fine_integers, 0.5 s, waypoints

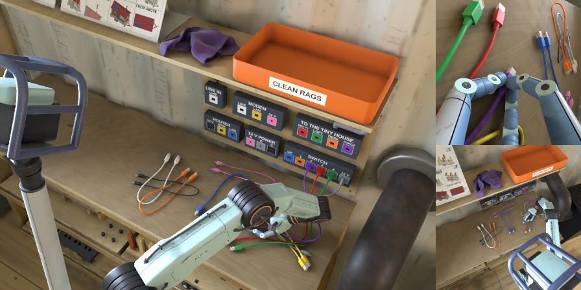R 478 -87 19, -30 78 -55, 76 54 36, 5, tips 0 -11 147, 4 2 143, -10 11 147. Base. Camera -359 -457 1298, 61 37 -70, 52 -86 0
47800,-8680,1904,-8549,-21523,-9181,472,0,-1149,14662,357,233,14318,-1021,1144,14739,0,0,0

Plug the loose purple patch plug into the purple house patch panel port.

48301,-9260,3496,-8547,-21542,-9184,0,0,-159,14170,-168,-94,14005,130,-57,13989,-4,3,0
